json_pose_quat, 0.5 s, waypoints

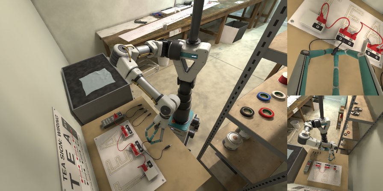R 577 -35 66, 46 -24 -85, -51 -86 -4, 7, tips 0 -13 199, 4 6 197, -4 6 197. Base. Camera 860 178 835, -56 -42 -72, -50 86 -11
{"arm": {"position": [0.577, -0.035, 0.066], "rotation": [0.055, 0.927, -0.260, 0.265], "gripper": 0.007, "thumb": [0.000, -0.013, 0.199], "index": [0.004, 0.006, 0.197], "middle": [-0.004, 0.006, 0.197]}, "base": [0.000, 0.000, 0.000]}

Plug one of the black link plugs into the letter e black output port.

{"arm": {"position": [0.624, -0.069, 0.074], "rotation": [0.120, 0.816, -0.227, 0.518], "gripper": 0.000, "thumb": [0.000, 0.003, 0.193], "index": [-0.006, -0.006, 0.191], "middle": [0.007, -0.004, 0.191]}}
